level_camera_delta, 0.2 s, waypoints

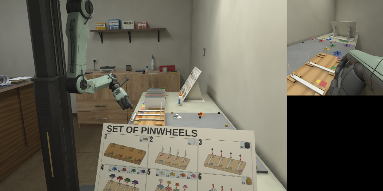R -79 402 1399, 56 83 -5, 3 -8 -100, 8, tips 22 38 129, 24 76 131, 8 53 89, -14 49 80. Base. Camera 498, -1 22 98, 100 2 0

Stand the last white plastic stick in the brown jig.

R476512492501496498501t500500500m500500500r500500499 B500500500
